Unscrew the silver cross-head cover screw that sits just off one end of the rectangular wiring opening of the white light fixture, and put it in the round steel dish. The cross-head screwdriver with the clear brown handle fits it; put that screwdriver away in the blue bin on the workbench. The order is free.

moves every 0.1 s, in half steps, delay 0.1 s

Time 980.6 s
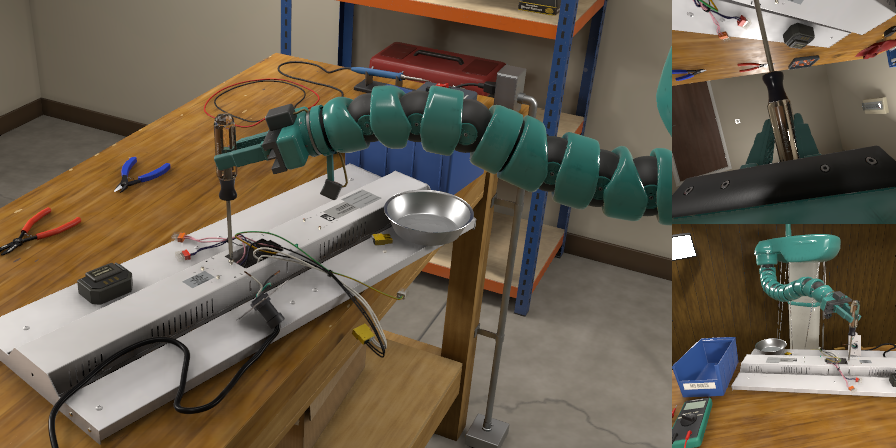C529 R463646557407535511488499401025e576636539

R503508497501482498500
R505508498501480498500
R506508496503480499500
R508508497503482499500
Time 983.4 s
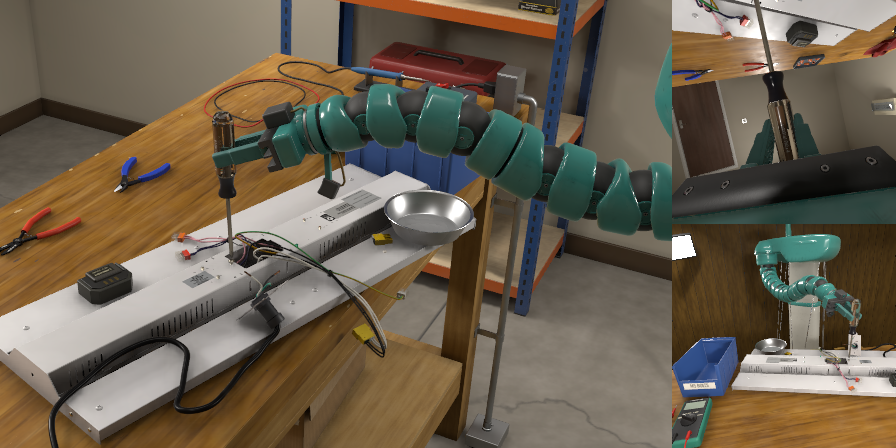C529 R463645557410537523476500403025e574637534

R515496500503560508500e480488399
R520496497503558510500e476474404
R523496496502550512500
R525496497501542513500
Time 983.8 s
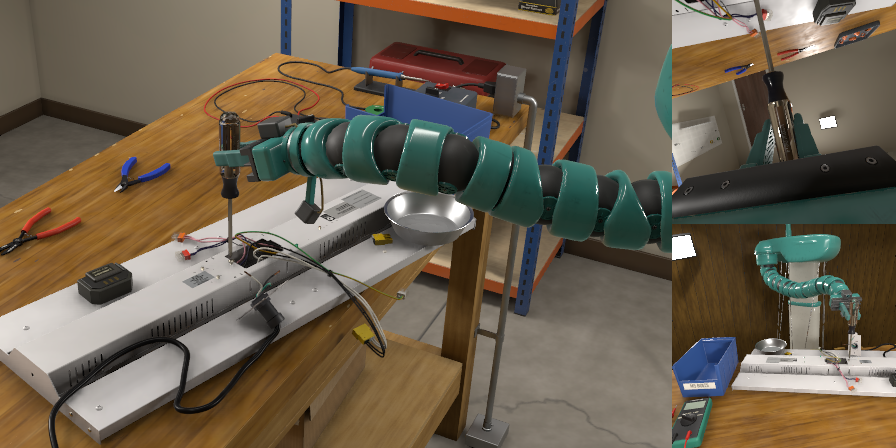C529 R465644557424531558439498421025e569634514

R519496497501528509500
hold
hold
hold
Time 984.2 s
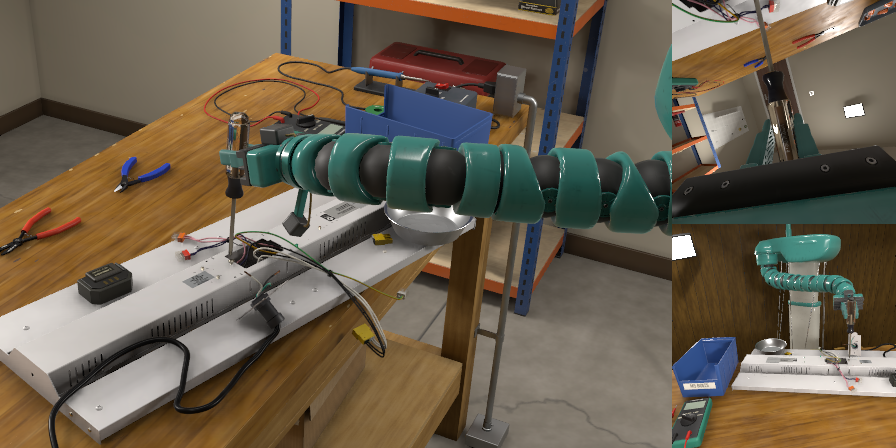C529 R468644557434527570427496432025e566627505

hold
hold
R503502497
R505506498
R504510500
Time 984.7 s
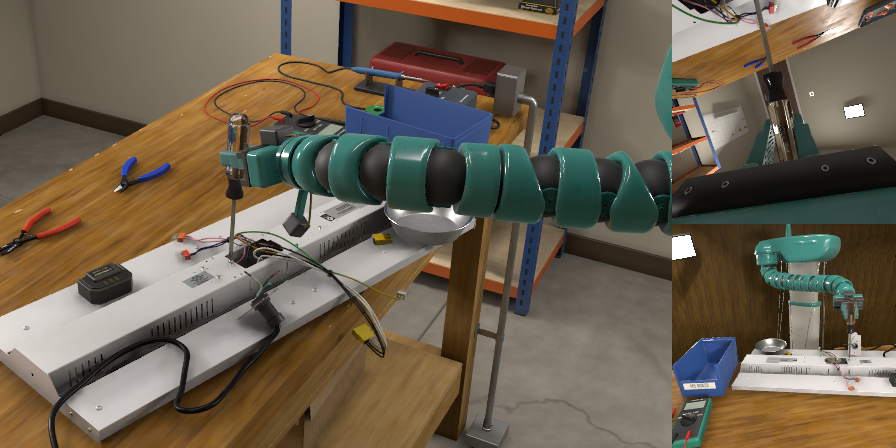C529 R468645557434528569427496432025e566627505

R503512499500498500500
R498508499499494497500
R496508499500488496500
R491508501499480493500
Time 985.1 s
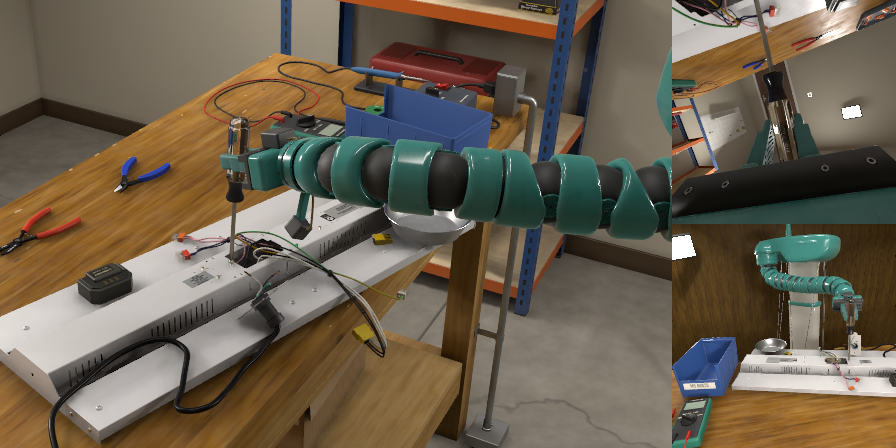C529 R468646557432528567429496430025e566629505

R490508503499476491500
R490508503499474491500
R490508503501474492500
R493508501501474492500
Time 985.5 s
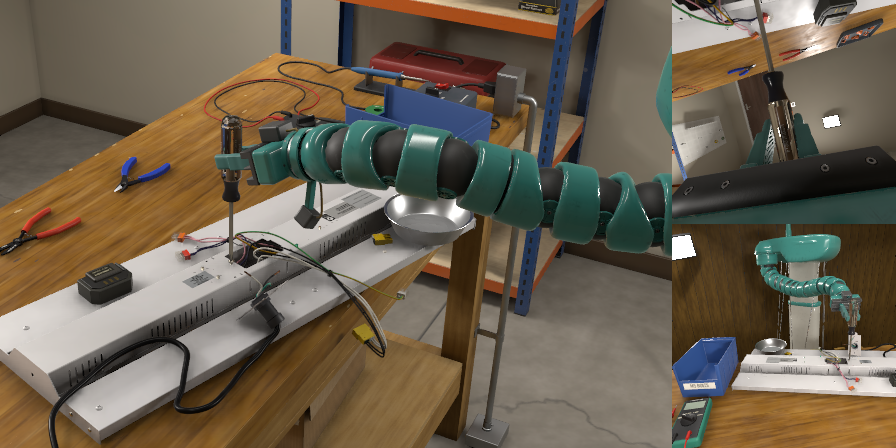C529 R465646557423533554442498419025e569634511

R495508502500474494500
R495508502501474496500
R497508503501476496500
R497508501501478496500
